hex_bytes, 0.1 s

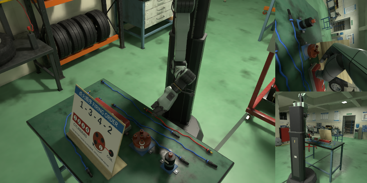R 93 947 961, -56 79 26, -42 1 -91, 20, tips 19 28 148, 20 84 150, 8 52 89, -13 48 79. Base. Camera 1920, -1 64 77, 100 1 0

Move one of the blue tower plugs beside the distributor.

76F7FB7B082380082DD21800800800800800800800800800800800800800800800
